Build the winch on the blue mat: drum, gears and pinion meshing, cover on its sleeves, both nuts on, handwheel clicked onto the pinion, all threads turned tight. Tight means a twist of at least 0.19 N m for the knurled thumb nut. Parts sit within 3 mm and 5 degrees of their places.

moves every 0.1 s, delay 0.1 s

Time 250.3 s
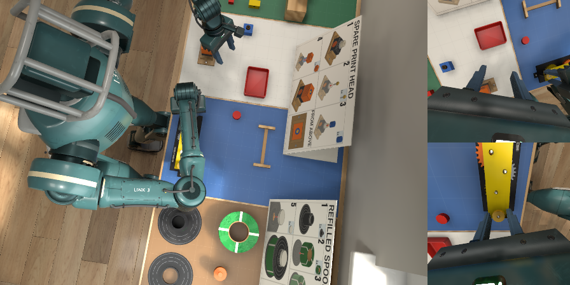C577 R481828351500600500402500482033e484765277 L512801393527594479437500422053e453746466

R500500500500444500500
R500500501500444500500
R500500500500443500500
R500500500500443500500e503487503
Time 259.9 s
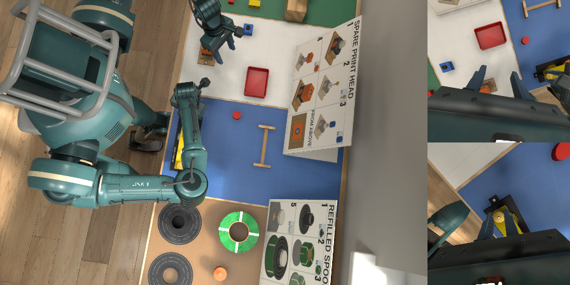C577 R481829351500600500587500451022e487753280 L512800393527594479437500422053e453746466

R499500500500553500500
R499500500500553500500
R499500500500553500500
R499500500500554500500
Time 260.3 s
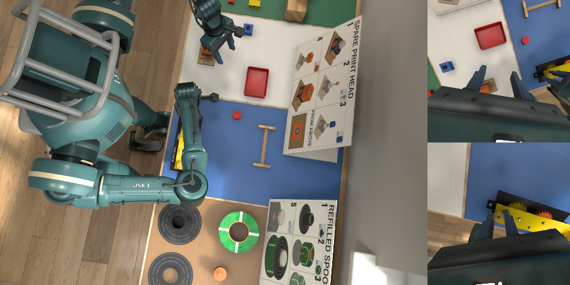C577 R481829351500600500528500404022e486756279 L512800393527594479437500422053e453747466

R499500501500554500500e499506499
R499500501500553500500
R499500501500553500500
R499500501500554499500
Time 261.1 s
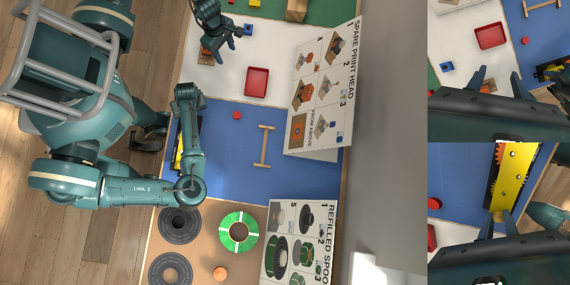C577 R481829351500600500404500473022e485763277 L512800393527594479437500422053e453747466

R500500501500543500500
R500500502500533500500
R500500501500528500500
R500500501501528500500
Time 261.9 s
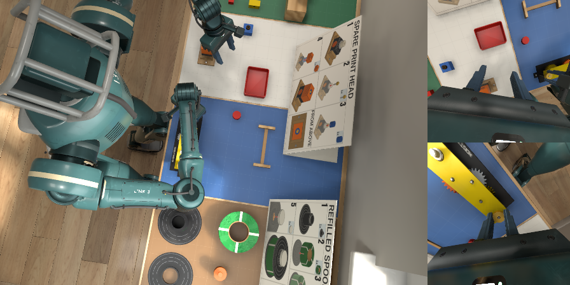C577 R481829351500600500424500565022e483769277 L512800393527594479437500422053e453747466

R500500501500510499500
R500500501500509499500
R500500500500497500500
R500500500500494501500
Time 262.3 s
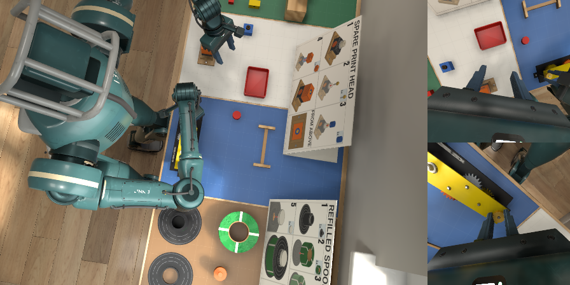C577 R481829351500600499433500575022e483770277 L512800393527594479437500422053e453747466

hold
hold
hold
R500500500500502500500
R500500500500504500500
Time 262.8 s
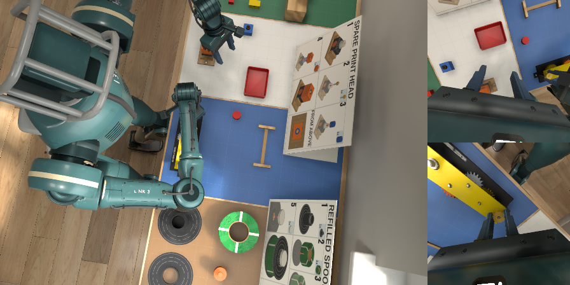C577 R481829351500600499430500571022e483770277 L512800393527594479437500422053e453747466

hold
R500500500500502500500
hold
hold
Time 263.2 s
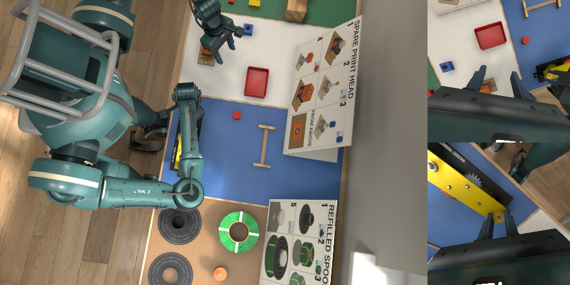C577 R481829351500600499432500574022e483770277 L512800393527594479437500422053e453747466

R500500500500501500518 L501500507
R500500500500497500500 L502500515
R500500500500479500500 L502499522
R500500500500459500500 L502499525
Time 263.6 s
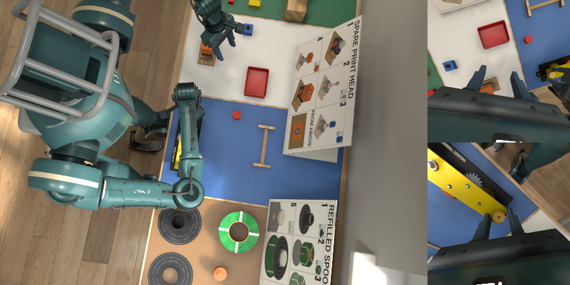C577 R481829351500600499429500570040e483770277 L512801397527594479437500422053e450746467

R500500500500449500500 L503499522500499500500
R500500500500448500500 L502499516
R500500500500448500500e504486502 L501500508
R500500500500448500500
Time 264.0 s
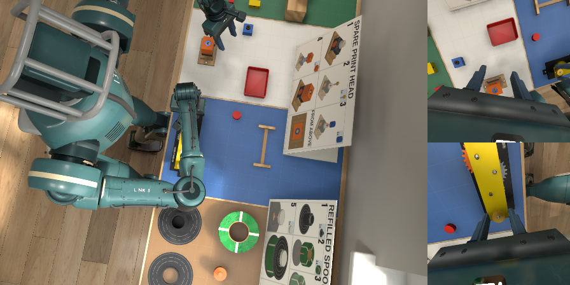C577 R481829351500600499400500504040e484766277 L513800405527594479437500422053e443744468

R500499500500448500500
R500500500500447500500
R500500500500447500500
R500500501500448500500
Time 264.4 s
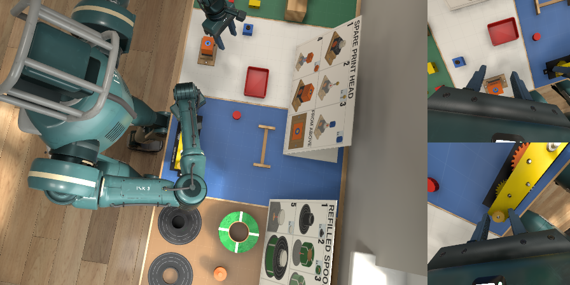C577 R481829351500600500426500432040e485761278 L513800405527594479438500422053e443744468

R501500500500448500500
R501500500500447500500e502489502
R500500500500447500500
R500499500500448500500
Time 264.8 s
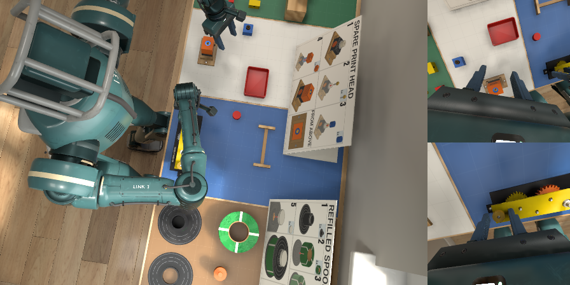C577 R481829351501600500495500400040e486758278 L513800405527594479438500422053e443744468

R500500500500448500500
R500498500500451500500
R500489500500469500500
R502480500501489499508
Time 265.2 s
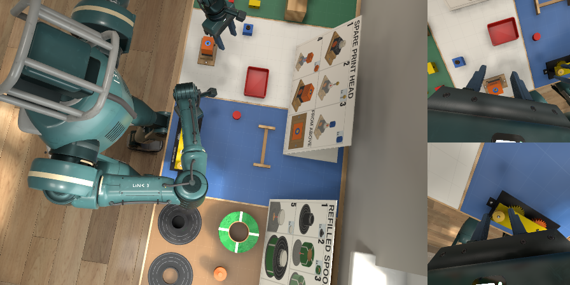C577 R481828351500600500562500422040e487755279 L513800405527594479438500422053e443744468

R515478501503497497500
R529483503504498495500e501486492
R543493504506498493500
R551502505508497492500
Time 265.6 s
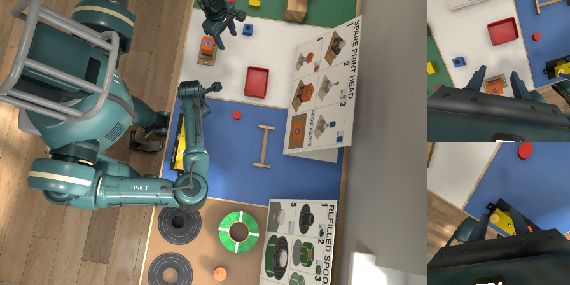C577 R489820352506600505567500426048e487749276 L513800405527594479438500422053e443744468

R555505505509496491500
R555506505509496490500
R550509504509496491500
R544513503508497492500
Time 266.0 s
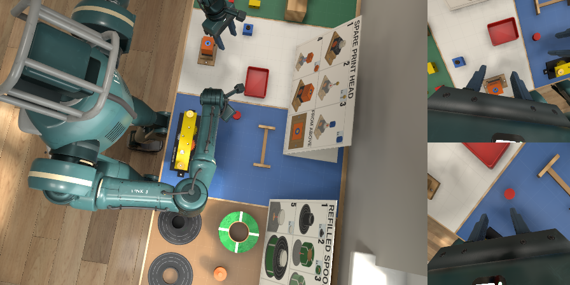C577 R512822354518597518571500430048e487752273 L513800405527594479438500422053e443744468

R529517502505498495500
R514519502502499497500
R504515501
R501509500
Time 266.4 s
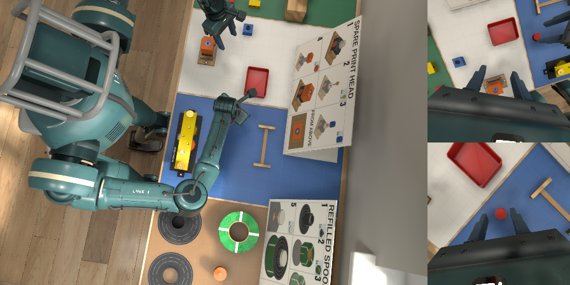C577 R523829355523594525573500432048e486758273 L513800405527594479438500422053e443744468

hold
hold
hold
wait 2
R499508500e500500502
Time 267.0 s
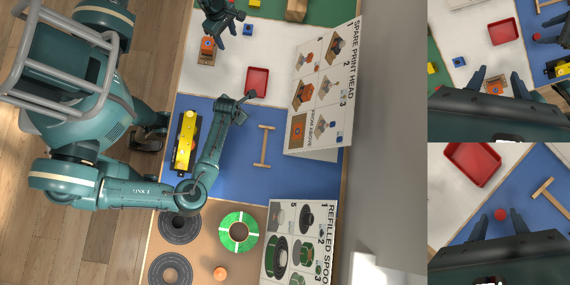C577 R523831355523594525573500431048e486759274 L513800405527594479438500422053e443744468

R499515499
R499518499501501500500
R500516500 L500500500
R500512500500500499500
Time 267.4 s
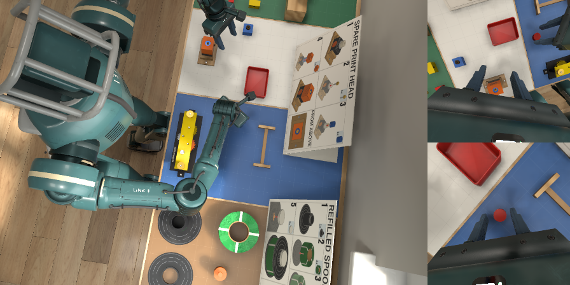C577 R523836355523594525572500431048e485761274 L513800405527594479438500422053e443744468

R500506500
R500503500
hold
hold
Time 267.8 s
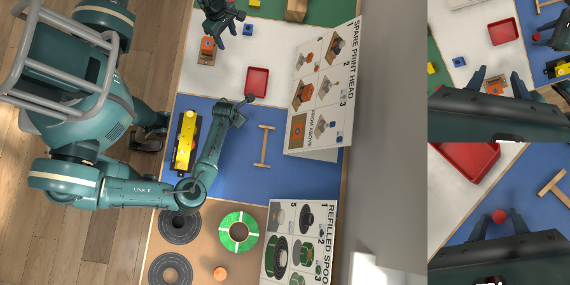C577 R523839355524594525572500431048e485763275 L513800405527594479438500422053e443744468

R500500500500500500472
hold
hold
hold
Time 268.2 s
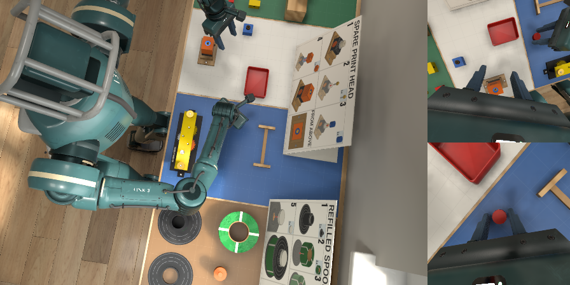C577 R523839355524594525572500431035e485763275 L513800405527594479438500422053e443744468

hold
hold
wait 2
R500488500
R500475500
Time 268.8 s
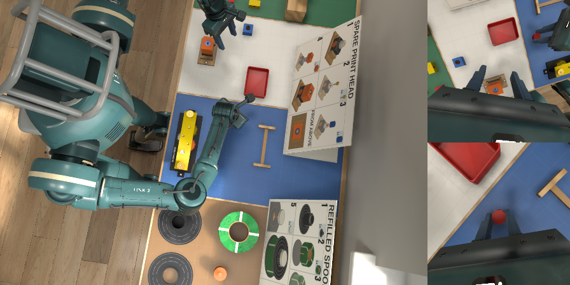C577 R523839355524594525572500431028e485763275 L513800405527594479438500422053e443744468

R499461499
R496456496
R482467485500498501500
R467484474500496501500
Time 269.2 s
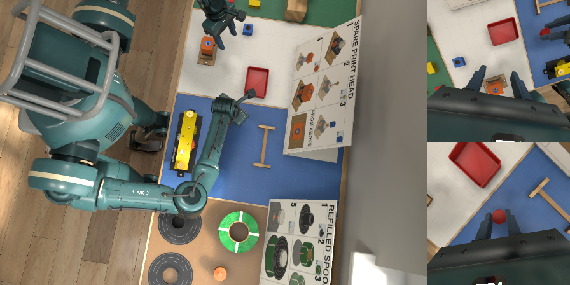C577 R522825354525594525572500431028e486755271 L513800405527594479438500422053e443744468

R459496467500496500500
R457500466500496500500e490492461
R456501465499495501500
R456501465499495501500
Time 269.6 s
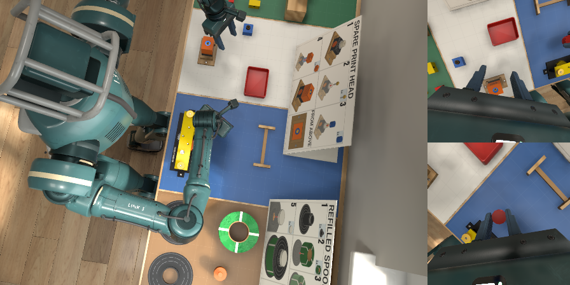C577 R506820342523593527576500435028e483750255 L513800405527594479437500422053e443744468

R456501465500496501500
R457501465500496501500
R457501466500496501500
R459502467499496500500
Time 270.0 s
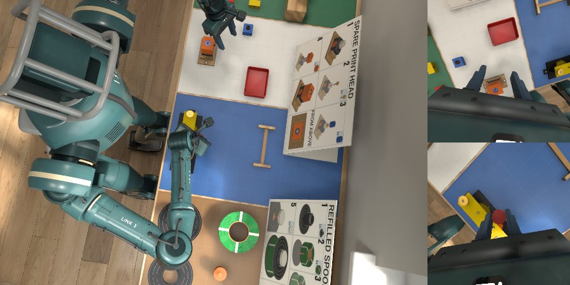C577 R488820327521594528580500440028e476749239 L513800405527594479437500422053e443744468

R468505474499496500500
R478508482500497501500
R487508490
R494505496
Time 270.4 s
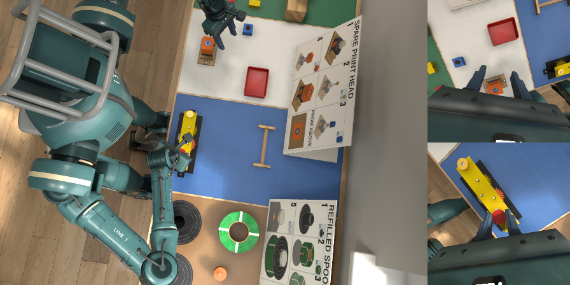C577 R474822316519594529583500445028e467750228 L513800405527594479438500422053e443744468

hold
R500501500
hold
hold
hold
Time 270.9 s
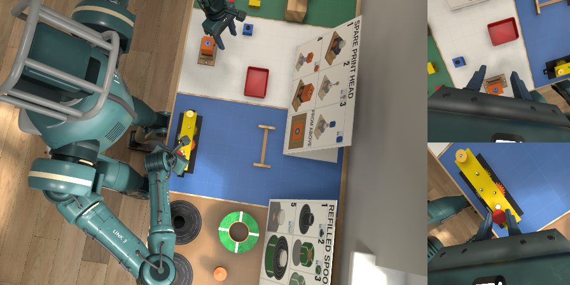C577 R473823315519594529583500445028e466751227 L513800405527594479438500422053e443744468

R500500501
R502501503
R503501505
R503501505
R503501505
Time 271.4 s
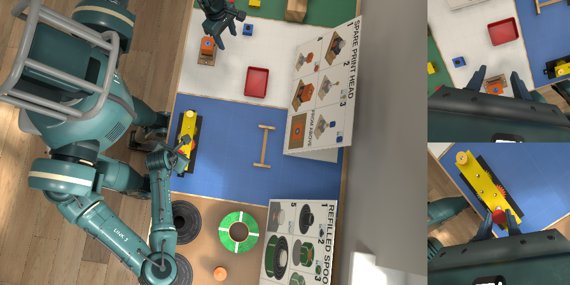C577 R473823316519594529583500445028e467751228 L513800405527594479438500422053e443744468

R503501505
R503501505
R502501505
R502502504
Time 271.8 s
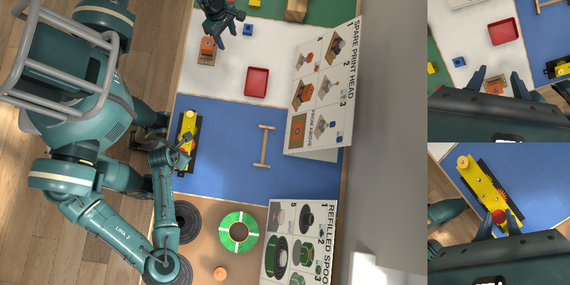C577 R475824318519594529583500445028e469752230 L513800405527594479438500422053e443744468

R502504502
R501506500
R499506500
R499506500
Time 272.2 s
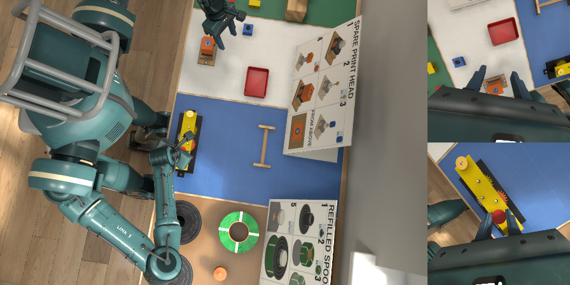C577 R475826319519594529583500445028e470753231 L513800405527594479438500422053e443744468

R500505500
R500500500
hold
hold
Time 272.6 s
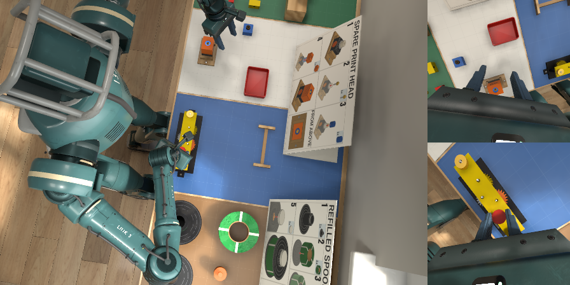C577 R475826319519594529583500445028e470753231 L513800405527594479438500422053e443744468

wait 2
R500502500
R500504500
R500506500
R500507500
R500508500
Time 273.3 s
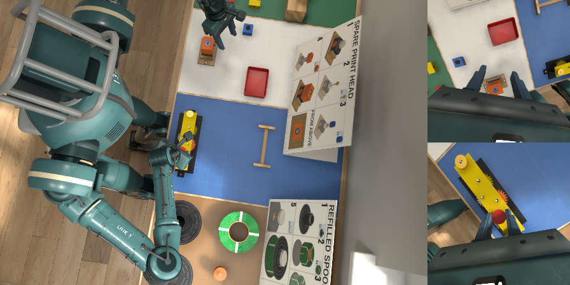C577 R475826319519594529583500445028e470754231 L513800405527594479438500422053e443744468

R500508500
hold
hold
R500504500
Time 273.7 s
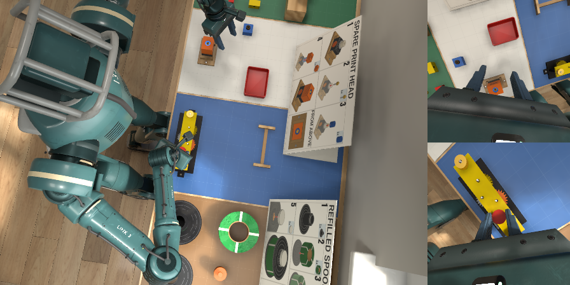C577 R475827319520594529583500445028e470754231 L513800405527594479438500422053e443744468

R500501500
R500499500
R500498500
hold
